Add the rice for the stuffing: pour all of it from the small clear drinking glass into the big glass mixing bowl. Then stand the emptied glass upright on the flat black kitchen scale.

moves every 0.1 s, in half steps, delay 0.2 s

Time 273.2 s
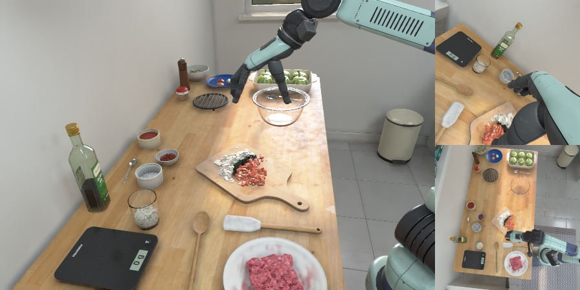C532 R521574419500600500402500521096t515488623i521606624m504606625r487607622l472604602e632549378

hold
R494504501498502500500
R482512502494502503500
R460528506487506506500
R437546513479508510500
R414564520471512513500
R400576525466516516500
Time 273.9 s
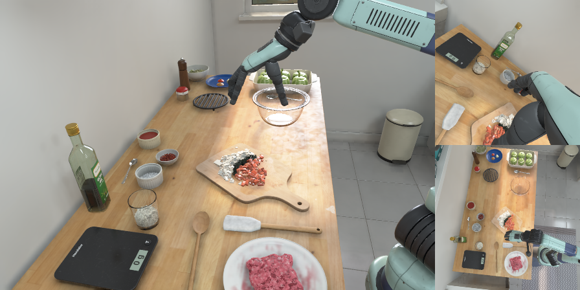C532 R516578420497600494403499524096t515488623i521606624m504606625r487607622l472604602e628548376

R395582532462518518500
R396586538462518520500
R398588544462518520500
R399592546460520521500
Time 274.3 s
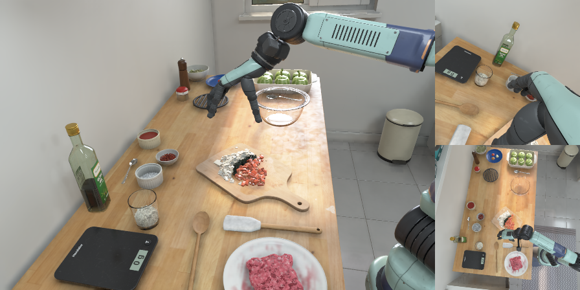C532 R501589423489597477405497531096t515488623i521606624m504606625r487607622l472604602e605547368

R400594546460520521500
R402598545458520521500
R404598543460518523500
R406600541458518523500e387552549
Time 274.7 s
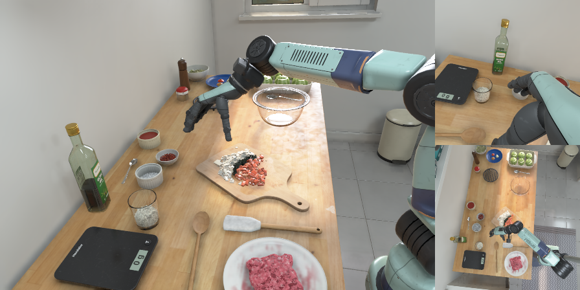C532 R484604429475587458410495542096t515488623i521606624m504606625r487607622l472604602e580553369

R405602535460518521500
R406606527458520521500
R409604514460518521500
R415598498462518518500
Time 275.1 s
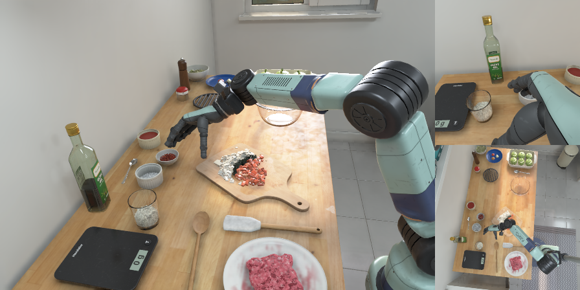C532 R468620435461572443415496552096t515488623i521606624m504606625r487607622l472604602e561562377

R432580486468514516500
R451558477477512511500
R472534483487508508500
R486516487
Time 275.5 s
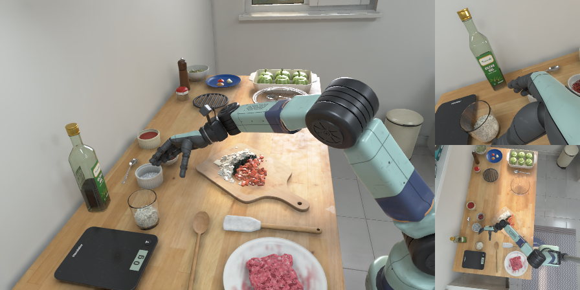C532 R453636435448553433421500561096t515488623i521606624m504606625r487607622l472604602e552570383

Re493504495
hold
hold
hold
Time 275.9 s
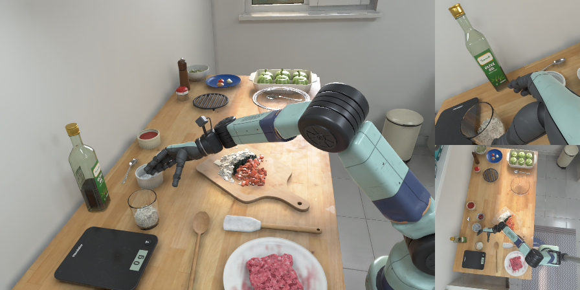C532 R451638433446550433422500563096t515488623i521606624m504606625r487607622l472604602e550571383

R493506489
R485516474
R470532451
R461544436
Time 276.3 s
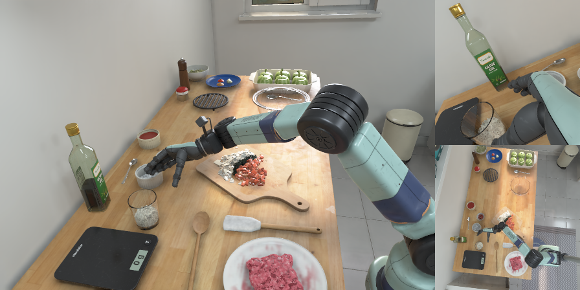C532 R450639432446550433422500563096t515488623i521606624m504606625r487607622l472604602e550571382

R454550435
R457550440
R462544450
R469536459e478520482
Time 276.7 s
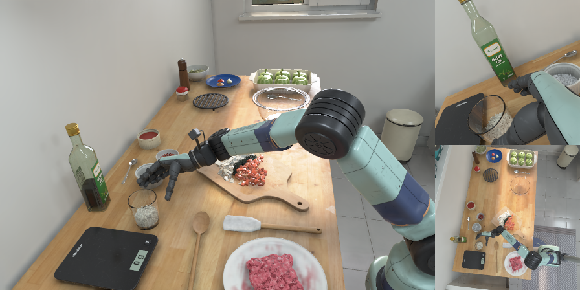C532 R443646422446550433422500563096t515488623i521606624m504606625r487607622l472604602e547573379

R477526470
R486516479
R493508491
hold
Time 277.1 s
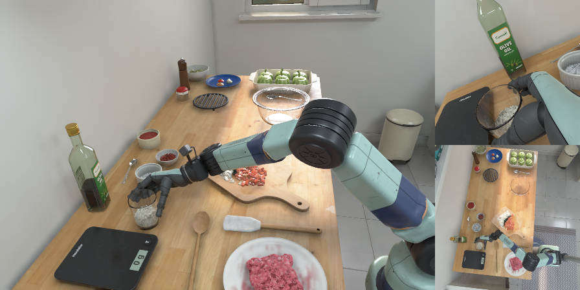C532 R439651416446550433422500563096t515488623i521606624m504606625r487607622l472604602e544576376

hold
hold
R500500500t500505501i500495501m500494500r500494500l500496502
Rt500512501i500488501m500488500r500488500l500491505
Rt500512501i500486501m500488500r500488500
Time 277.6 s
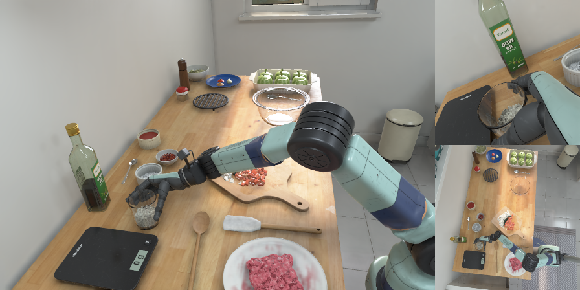C532 R439652415446550433422500563096t515488623i521605624m504606625r487606622l472604602e544576376

Rt500512500i500489500m500488500r500488500l501494503
Rt500512500i500489500m500488500r500488500l501491503
Rt500512500i500490500m500488500r500489500l501490502
Rt500508500i500498500m500499500r500499500l500495501
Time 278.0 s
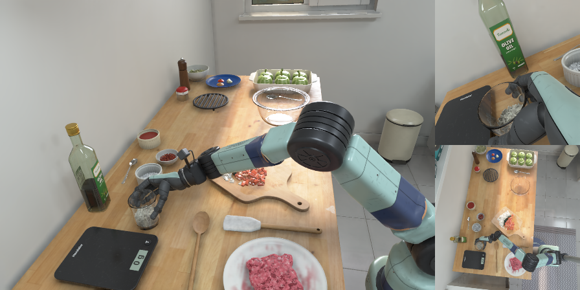C532 R439652415446550433422500563070t515504624i521588626m504590625r488588622l473593608e544576376

Rt501524499i500493500m500498499r500498500
Rt502538495i499486500m500494499r500497500
Rt502537494i499484499m500491499
Rt502537493i500480498m500488498l500497500
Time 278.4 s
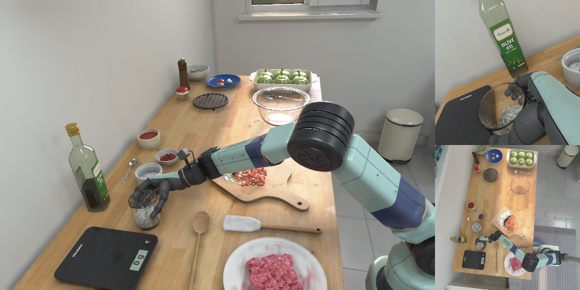C532 R439652415446550433422500563067t516507624i521588626m504590625r487588622l473588609e544576376

Ri500479498
Rt501536493r501495500
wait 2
R500490500
R502480502
R507460509
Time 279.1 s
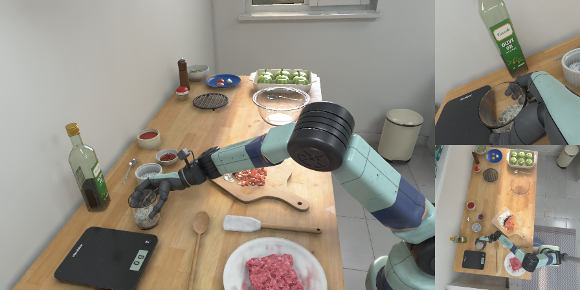C532 R439652415446550433422500563066t516507624i521587625m504589625r488588622l473584609e544576376

R516444520
R533428541498502500500
R551422559500504500500
R567424579500508500500
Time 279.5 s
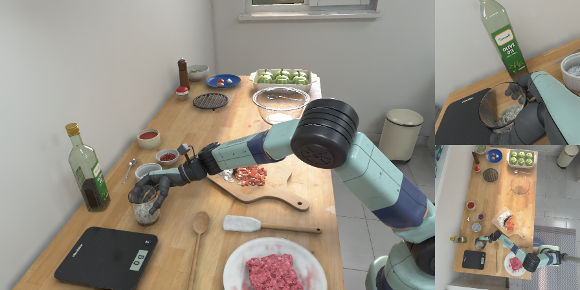C532 R440646417446550433422500563066t515507624i521587625m504589625r488588622l473584609e548572377

R579430592500510500500e542468515
R586440601500514500500
R589448607500518500500
R593456608500522500500
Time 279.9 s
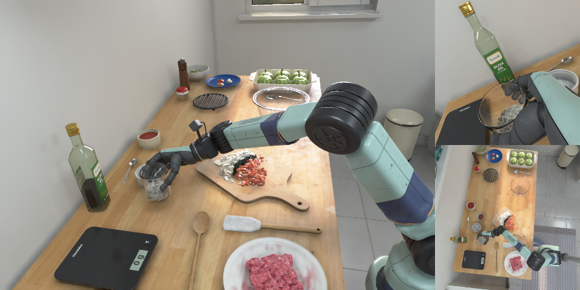C532 R451633430443550435425500566066t515507624i521587625m504589625r488588622l473584609e555567379

R593462608500524500500
R595468606500524500500
R595470608500526500500e526486519
R597474608500526500500e520490520
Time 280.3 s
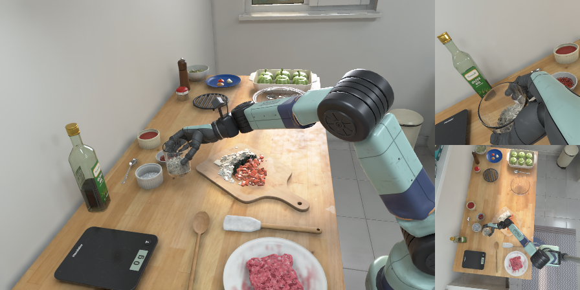C532 R466626448435550443434500575066t515507624i521587625m504589625r488588622l473584609e561562383

R597476608500526500500
R599478608500526500500
R599480608500526500500
R599484608500526500500
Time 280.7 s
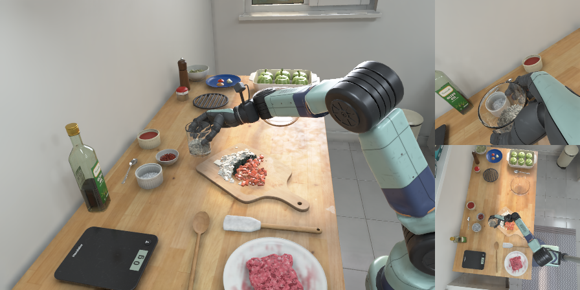C532 R481622466427550453446500584066t515507624i521587625m504589625r488588622l473584609e565561387

R597484608502526500500e506506534
R597486608502526500500e500510536
R599488606500526498500
R601490605500526498500
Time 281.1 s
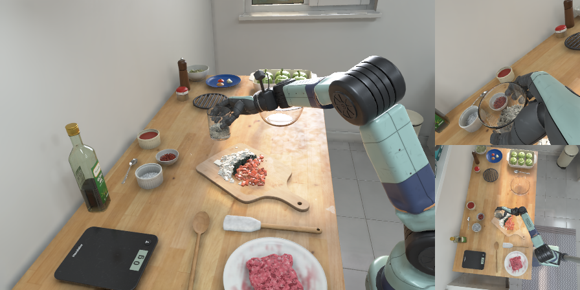C532 R499619487420550466461500592066t515507624i521587625m504589625r488588622l473584609e566561392

R601490605500526500500
R599490606502526498500
R601492605506526495500e499520548
R600490603511526489500e495522545
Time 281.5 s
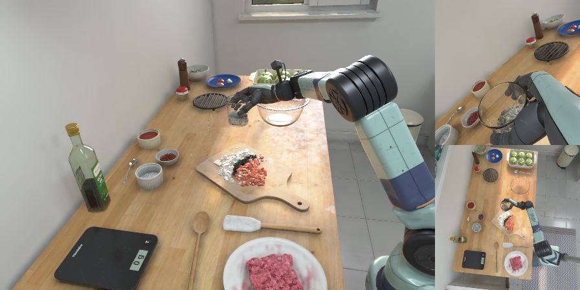C532 R513618503417550477473500596066t515507624i521587625m504589625r488588622l473584609e567563400

R600492603516526480500
R596490600519526474500
R596492600520526467500
R594492598522526463500
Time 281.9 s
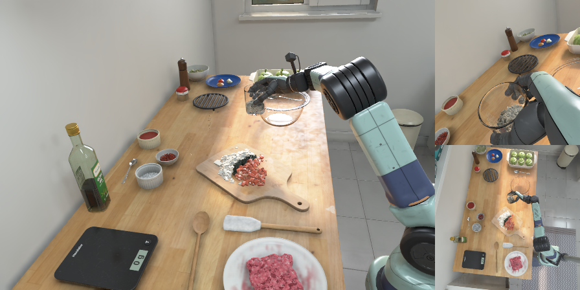C532 R530617521418557492487495599066t515507624i521587625m504589625r488588622l473584609e566567407

R593494596522526461500e484534538
R593494596522526459500t501537494i500480499m501488499e481538542
R593496596520526460500e481544546
R593498596520524460500e486548554
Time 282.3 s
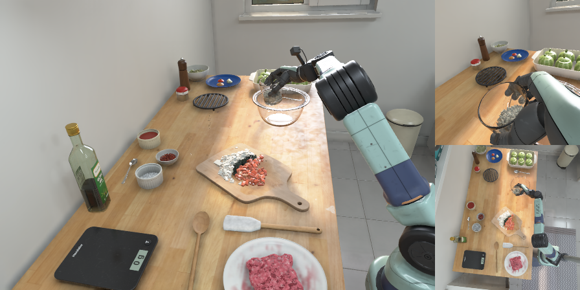C532 R548617540434574513501483599066t515507624i521587625m504589625r488588622l473584609e565572414

R593500596517524458500
R591502592516520460500
R584504587514514462500
R568504569511508469500
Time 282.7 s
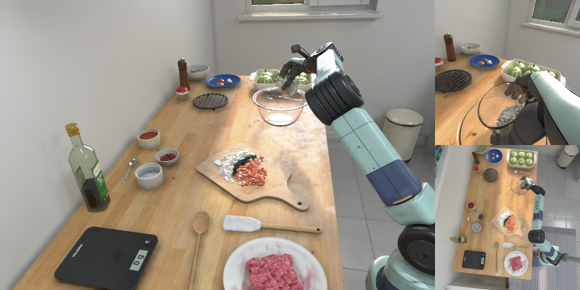C532 R563617555453584527508474596066t515507624i521587625m504589625r488588622l473584609e563580424

R550504549507504477500
R527500527505502487500
hold
hold
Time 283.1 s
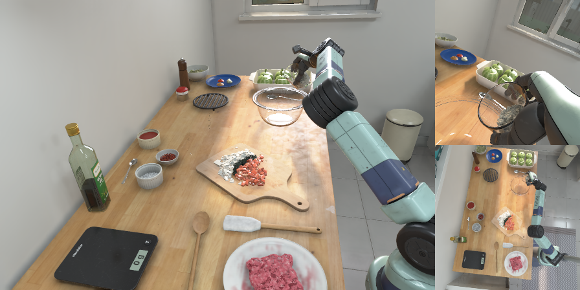C532 R574618567470589534508467594066t515507624i521587625m505589625r488588622l473584609e565586432

hold
hold
hold
R500498500502500498500
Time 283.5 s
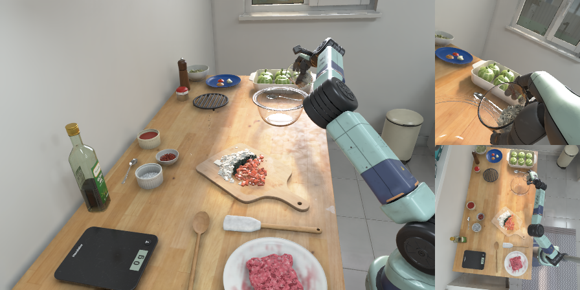C532 R575618568471589534507466594066t515507624i521587625m505589625r488588622l473584609e566586432

R498498500503500492500
R496500498504500483500
R494502499507500473500e471516491
R492506499510498463500e460520486
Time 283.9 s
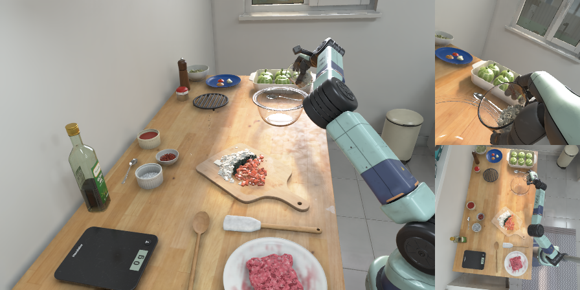C532 R575618568472589535507465593066t515507624i521587625m505589625r488588622l473584609e565587432

R490508499513498456500e454524483
R488510497515498452500
R486510498515498452500
R484514498515498452500
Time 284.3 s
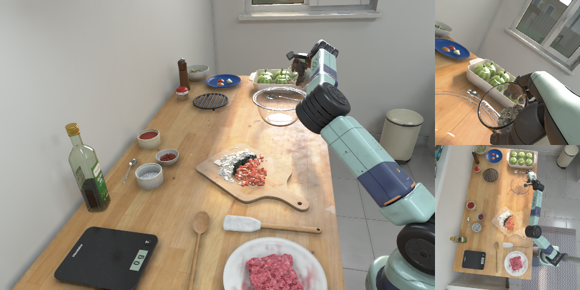C532 R574619568490591540498459591066t515507624i521587625m505589625r488588622l473584609e558590429

R486512498515498452500
R483514496515498452500
R483512496515498452500
R483510494515498456500t502540492i499478498m500486498l500498500e455538479
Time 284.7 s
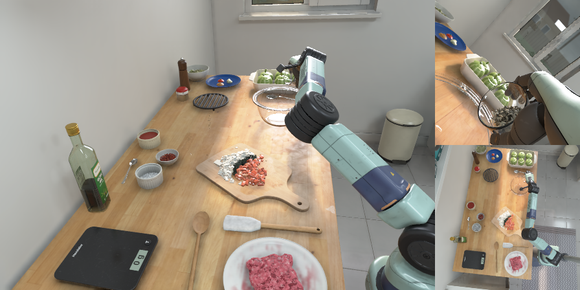C532 R573622568514587548485454588066t515507624i521587625m505589625r488588622l473584609e551595425

R483506496513498458500
R485504496514498462500
R485502496512498464500
R485500494512498464500
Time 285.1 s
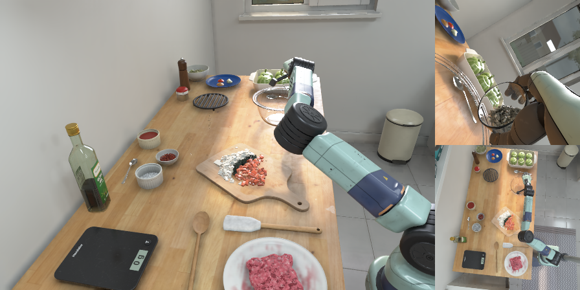C532 R571623567536575556471452583066t516507624i521587625m504589625r488588622l473583609e544601422

R485498494512498466500
R483498496512498466500
R485498496512498466500
R485498496512498466500
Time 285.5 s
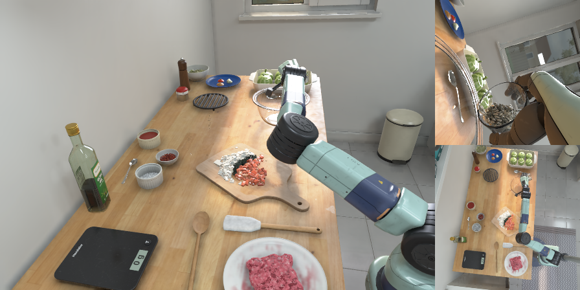C532 R569623567547564561462453580066t517507624i521587625m504589625r488588622l473582609e539605419

R485498494512498466500
R485498496512498466500
R483500494512498466500
R485500496512498466500
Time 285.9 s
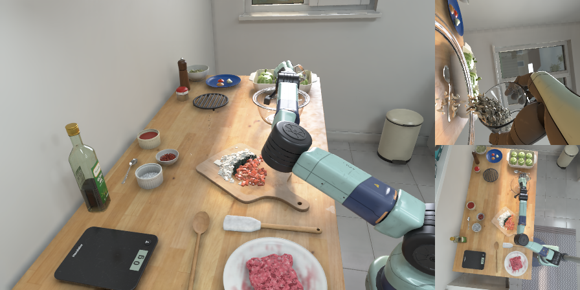C532 R567622566559547566451456575066t517507624i521587625m504589625r488588622l473582609e536610417

R485500494512498466500
R485500496511498469500
R489502495509500473500
R492502497508500479500
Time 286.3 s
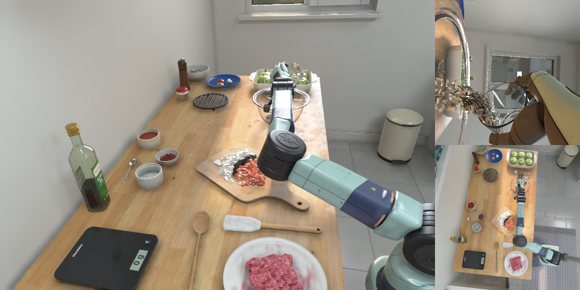C532 R565621565565533569443460572066t517507624i521587625m504589625r488588622l473582609e533615415

hold
hold
hold
hold
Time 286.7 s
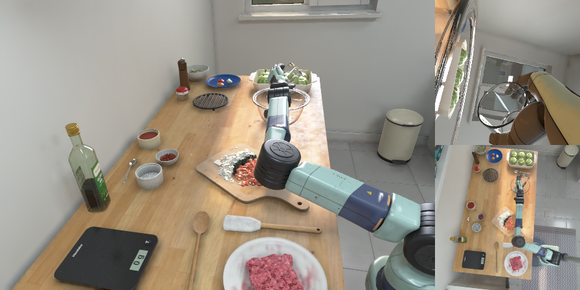C532 R564621565568523570439464570066t517507624i521587625m504589625r488588622l473582609e531619415

hold
hold
hold
hold
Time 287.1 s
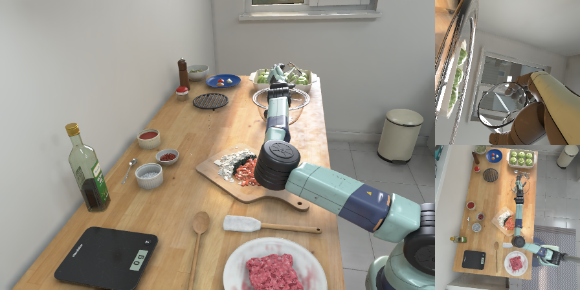C532 R564621565568522570439464570066t517507624i521587625m504589625r488588622l473582609e531619415

hold
R500498498
R491492491498500504500
R481486478495500511500
R459478456492498521500e481492456
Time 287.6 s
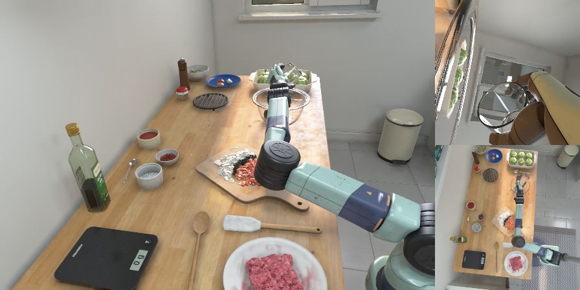C532 R563621565568523570439464571066t517507624i521587625m504589625r488588622l473582609e531619415

R442474434487498530500e473486437
R424474414484494538500e470476417
R417476403483494542500e473466406
R414484397481490544500e481452400
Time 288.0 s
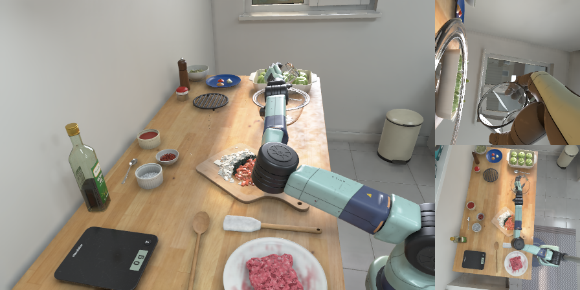C532 R556619557563534569443460572066t517507624i521587625m504589625r488588622l473582609e527617406

R414488395481488544500
R416494395479486545500
R416496395479486543500
R416500395477486543500e511440406
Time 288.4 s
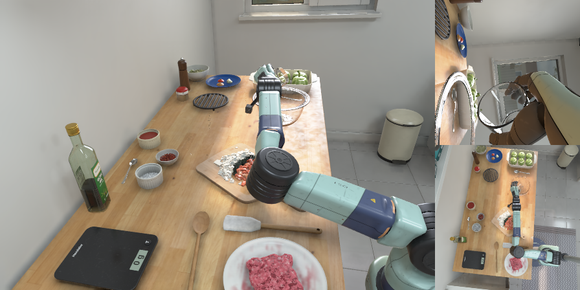C532 R542617541548556568449454573066t517507624i521587625m504589625r488588622l473582609e525608389

R415500393476484541500e516446410
R417502393476484541500e522448411
R417502391474484541500e527448414
R417504391474484539500e531450420
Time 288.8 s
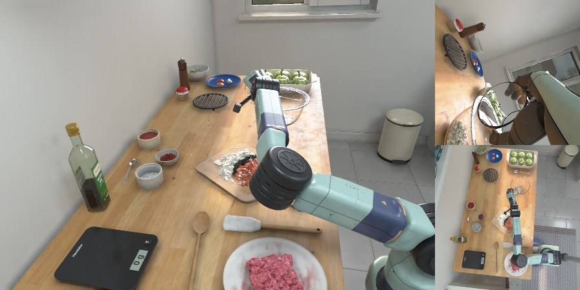C532 R527617523526573563455452575066t517507624i521587625m504589625r488588622l473582609e528598373

R415504391472484539500e534452424
R417506391472482537500e536454429
R417508389472484537500e539458433
R417508389472482535500e541460437
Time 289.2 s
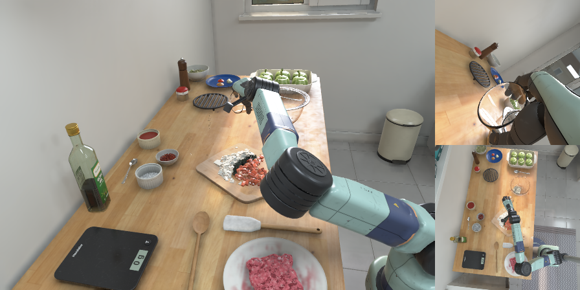C532 R512619504502585552458453578066t517507624i521587625m504589625r488588622l473582609e533590360

R417508389472484535500e542462441
R417508391470482534500e543464449
R419508390470484534500e541466453
R419508388469484532500e542468459
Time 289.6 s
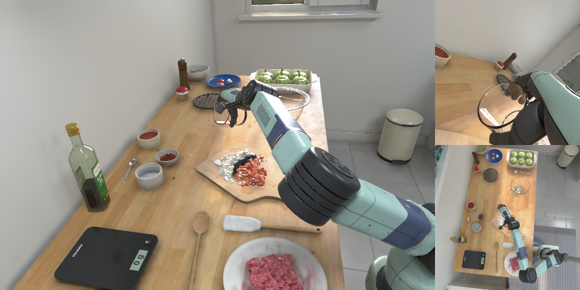C532 R497621485479591537460458581066t517507624i521587625m504589625r488588622l473582609e540583350

R419510388469484530500e540472461
R417510389469482530500e539474467
R417510389469482528500e535476474
R417512389469482528500e532478476
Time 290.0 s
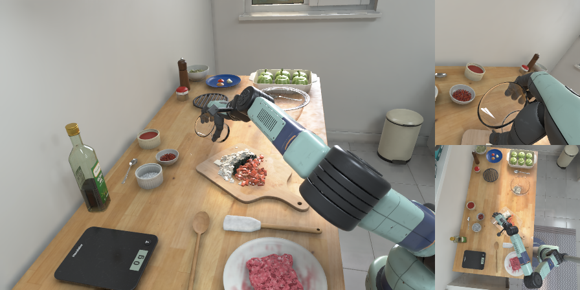C532 R481622463458589516459466585066t516507624i521587625m504589625r488588622l473582609e547578343

R419512388469484526500e528482481
R419514388468484524500e524486483
R417514389468484524500e521488486
R417514389470482521500e515492490
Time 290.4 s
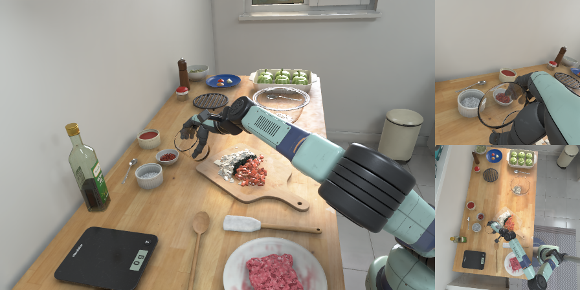C532 R469624446445584498456473586066t516507624i521587625m504589625r488588622l473582609e552575339

R417514389470484521500e509496491
R417514389470482520500e503502492
R415516387470484520500e495508493
R413518389472484517500e489514493
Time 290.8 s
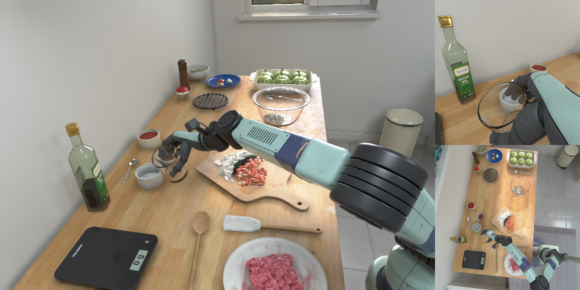C532 R453627424436573476450484585066t516507624i521587625m504589625r488588622l473582609e554574338

R413520391474484515500t503540492e483518494
R411522391475484513500e477524495
R411526393475484513500e473530495
R410530396481486510500e469536491
